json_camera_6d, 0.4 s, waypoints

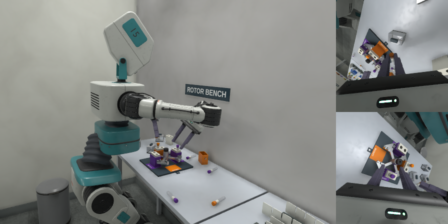R 57 183 1234, -56 80 20, -66 -58 48, 54. L -73 161 1444, 20 93 -32, 11 31 95, 15. Base. Camera 1232, 3 -98 -18
{"right": {"position": [0.057, 0.183, 1.234], "rotation": [-0.503, -0.136, -0.854, -0.660, -0.578, 0.481], "gripper": 0.054}, "left": {"position": [-0.073, 0.161, 1.444], "rotation": [-0.975, 0.219, 0.038, 0.106, 0.307, 0.946], "gripper": 0.015}, "base": [0.000, 0.000, 0.000]}

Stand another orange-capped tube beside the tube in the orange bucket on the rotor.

{"right": {"position": [0.149, 0.188, 1.249], "rotation": [-0.179, 0.377, -0.909, -0.935, -0.353, 0.038], "gripper": 0.054}, "left": {"position": [-0.054, 0.136, 1.381], "rotation": [-0.875, -0.290, -0.388, -0.478, 0.379, 0.793], "gripper": 0.012}, "base": [0.000, 0.000, 0.000]}
